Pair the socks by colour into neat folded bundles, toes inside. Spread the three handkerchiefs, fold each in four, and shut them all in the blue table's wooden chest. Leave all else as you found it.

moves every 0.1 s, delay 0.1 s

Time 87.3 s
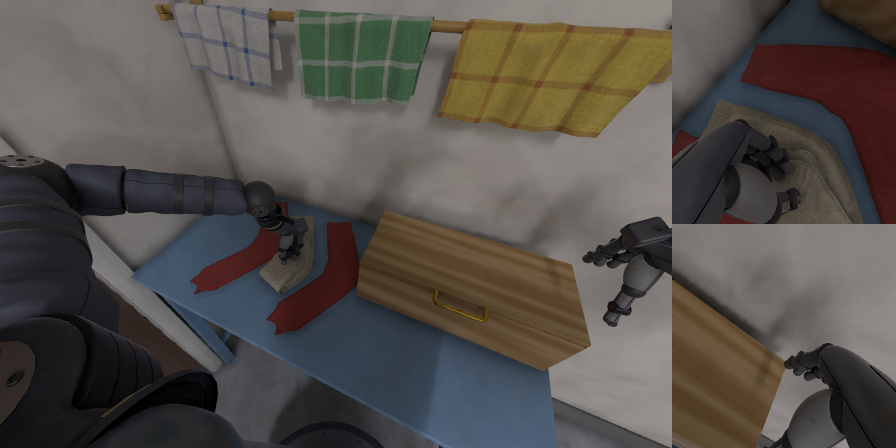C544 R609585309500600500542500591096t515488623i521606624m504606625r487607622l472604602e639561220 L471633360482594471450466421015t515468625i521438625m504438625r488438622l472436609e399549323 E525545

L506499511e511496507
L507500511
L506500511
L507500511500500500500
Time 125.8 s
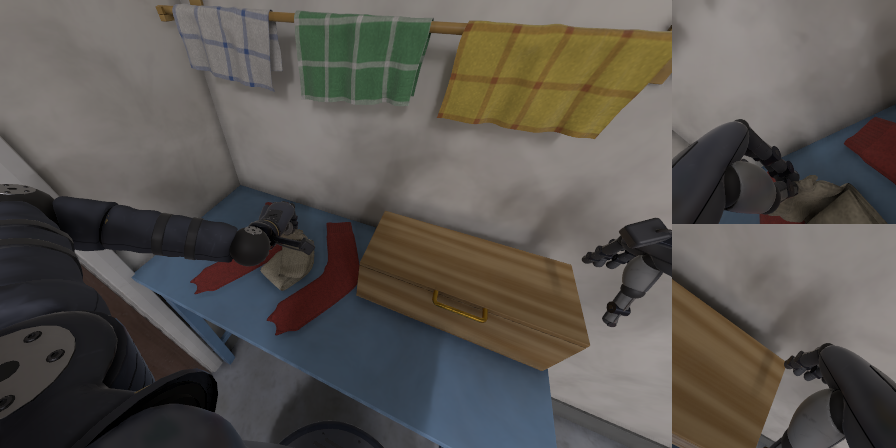C544 R609585309500600500542500591096t515488623i521606624m504606625r487607622l472604602e639561220 L473619372507589546487546412000t515459625i522450626m508449626r487453622l472451609e392557315 E525545

L497506485507502499500
L497508486508502499500
L498509486507502499500
L498509486507503498500
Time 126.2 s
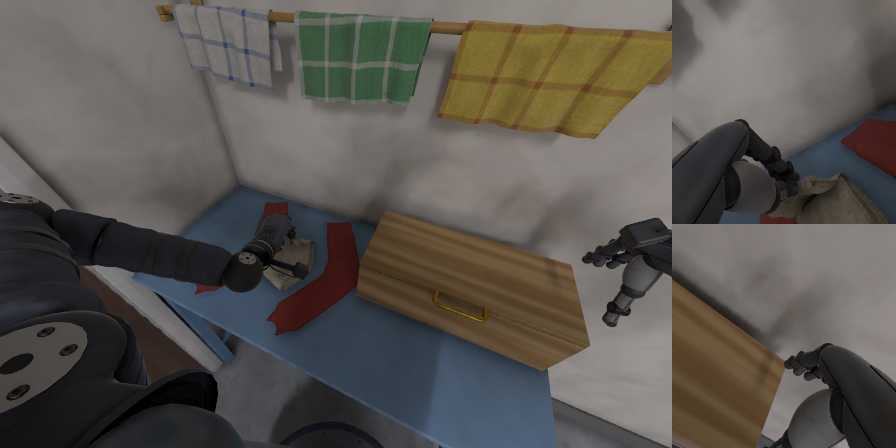C544 R609585309500600500542500591096t515488623i521606624m504606625r487607622l472604602e639561220 L472622366509583555485556418000t515459625i522450626m508449626r487453622l472451609e391560314 E525545

L498509486506503498500
L497510487506502499500
L498511489506502499500
L498512490505503499500
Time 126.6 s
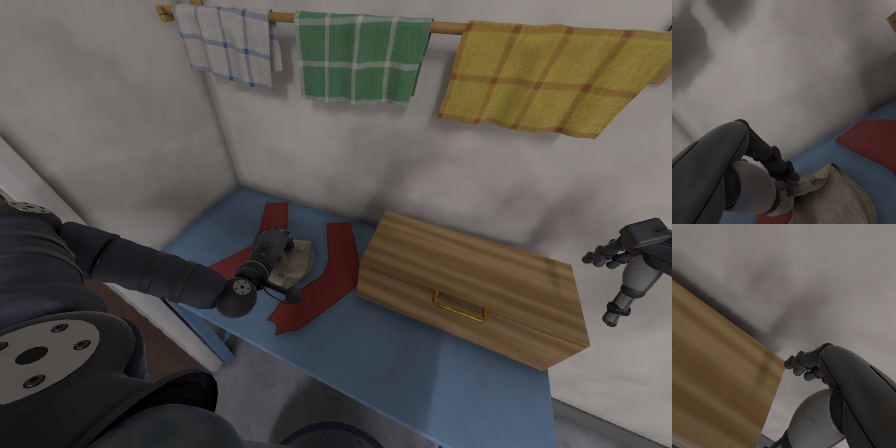C544 R609585309500600500542500591096t515488623i521606624m504606625r487607622l472604602e639561220 L471626360514577562483564425000t515458625i522450626m508449626r487453622l472451609e391563313 E525545

L498510493503502499500
L498507495502501499500
L499504497
hold
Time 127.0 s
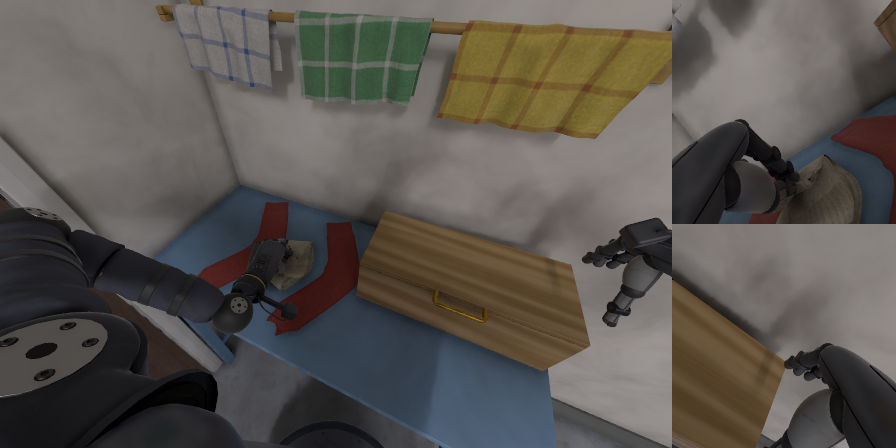C544 R609585309500600500542500591096t515488623i521606624m504606625r487607622l472604602e639561220 L470630358516574565482567428000t514457624i522451625m508448626r487453622l472451609e392565313 E525545

hold
hold
Lt506466481
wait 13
L500499499t506468482i497519491r500499500
L500498498501501500500t504482491i498508496m497503497r499493501l498494501
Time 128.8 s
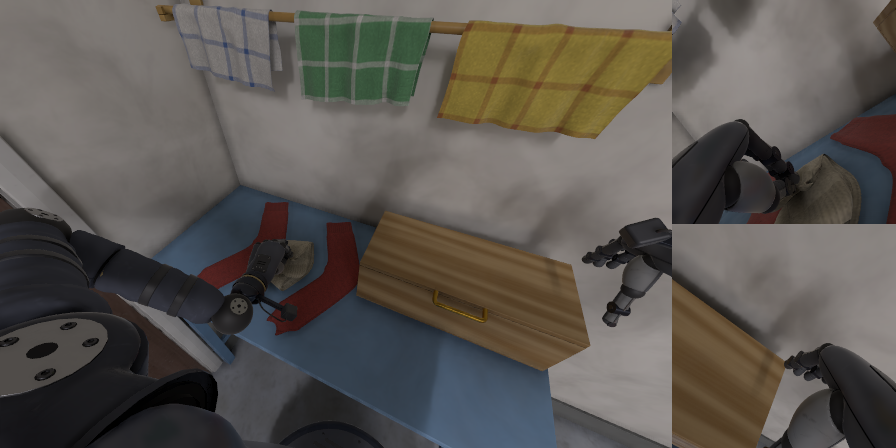C544 R609585309500600500542500591096t515488623i521606624m504606625r487607622l472604602e639561220 L470629358516575565482567428000t514456624i522452625m508448626r487453622l472451609e392565313 E525545

L499496497t502506499i500491500m497491499r500487501l499483501
L498496496t502518501i501480502m498487500r499477502l500481501
L498495496499500501500t503521501i500479500m499487499r500485499l501487500
L499495497498500501500t502516501i499485499m499489500r501490499l501494499
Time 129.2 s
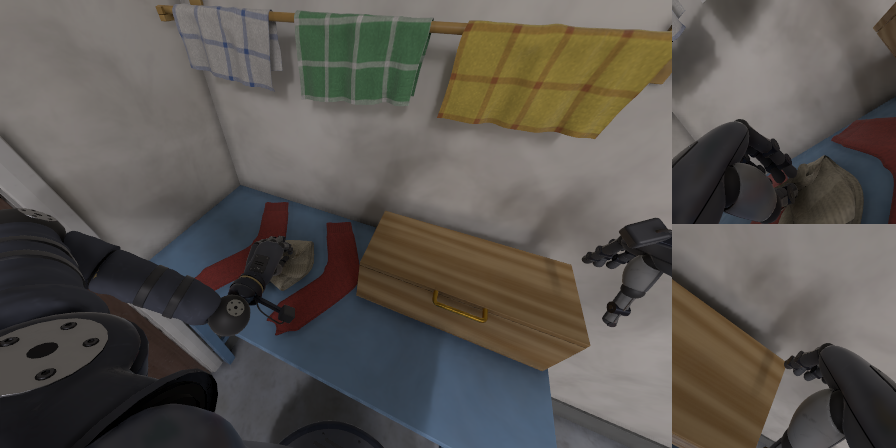C544 R609585309500600500542500591096t515488623i521606624m504606625r487607622l472604602e639561220 L470628356516575565481567428020t515471624i522435626m505436625r487433623l471432610e390564312 E525545

L499496498498500500500t500506500i499495499m499494500l501496499
L499497499498500500500t500501500m500498500r501499500
Li500501500
Lt500499500i500501500
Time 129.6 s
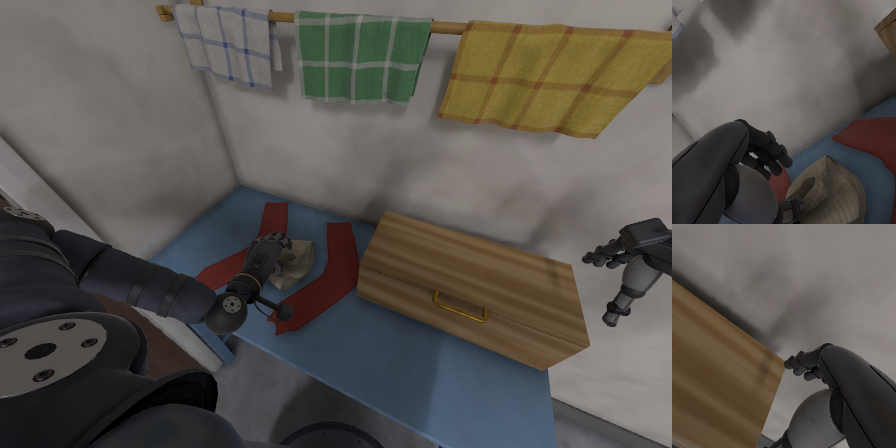C544 R609585309500600500542500591096t515488623i521606624m504606625r487607622l472604602e639561220 L469626356516576563481565426031t515477624i521430625m504431625r488430622l472428609e389562310 E525545

hold
hold
L500500499
hold
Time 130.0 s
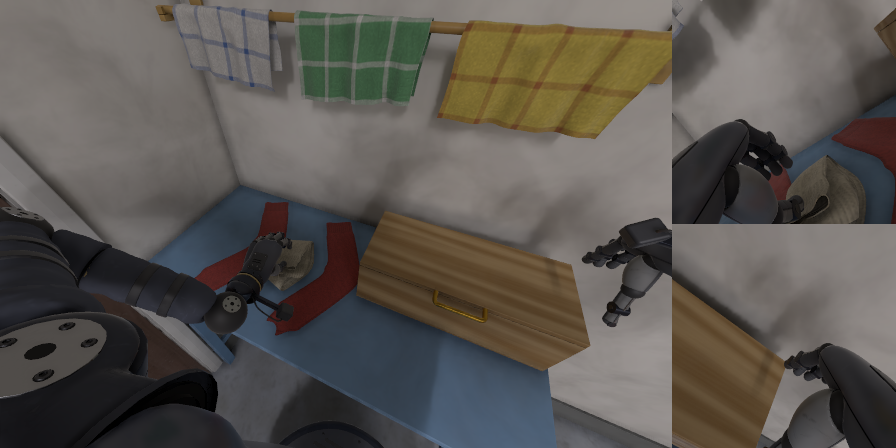C544 R609585309500600500542500591096t515488623i521606624m504606625r487607622l472604602e639561220 L469626355516576563481565426030t515476624i521430625m504431625r488430622l472428609e389562310 E525545

hold
L500497502496500501500
L500494503492499502500
L501490504489499503500
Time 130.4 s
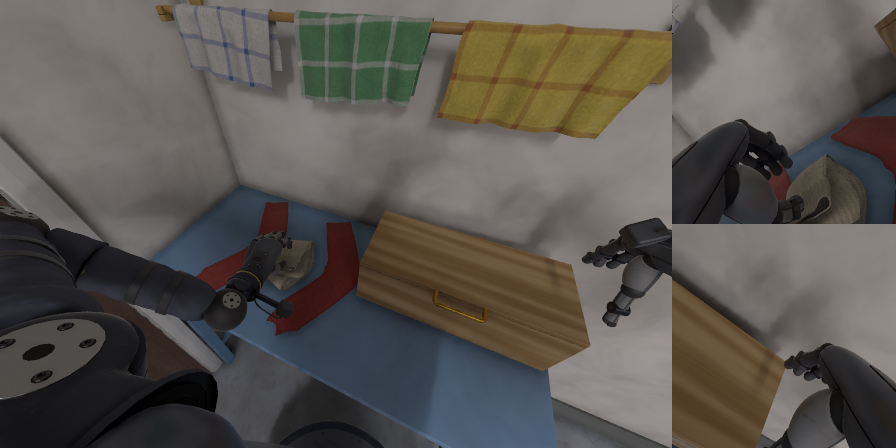C544 R609585309500600500542500591096t515488623i521606624m504606625r487607622l472604602e639561220 L469625356514580558481560422030t515476624i521430625m504431625r488430622l472428609e388560309 E525545

L502488505486499504500
L501489506484499504500
L502492506484499504500
L502495507484499504500
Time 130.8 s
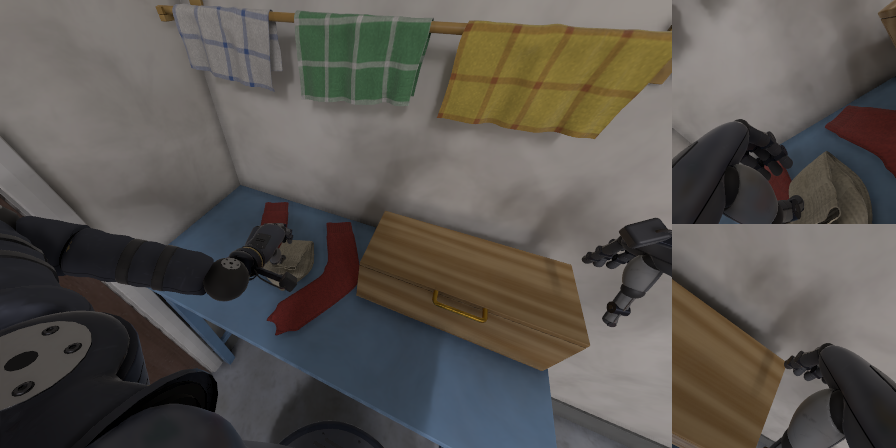C544 R609585309500600500542500591096t515488623i521606624m504606625r487607622l472604602e639561220 L470621358508592538479539410030t515476624i521430625m504431625r488430622l472428609e386556307 E525545

L501498507484499504500
L501499507484500503500
L502499507484500503500e505493509
L502500507484499504500
